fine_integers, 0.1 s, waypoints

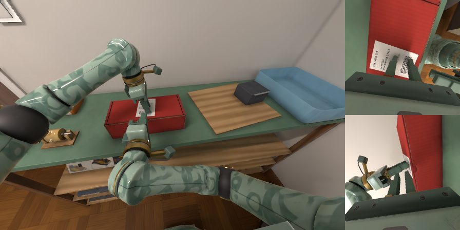R 478 37 135, 98 -9 -17, -17 2 -99, 14. L 562 27 112, -3 -18 -98, -100 -1 4, 28. Base. Head -10 46. Camera 181 -13 448, 69 -12 -72, -17 -99 0
47805,3706,13506,-12803,14134,-11857,1416,56192,2710,11219,21222,-20967,1543,2822,0,0,0,-1679,8010

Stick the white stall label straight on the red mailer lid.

47558,2697,15792,-12706,14034,-11956,5416,56250,3134,13929,21297,-21060,1669,6784,-15,48,4,-1608,8015
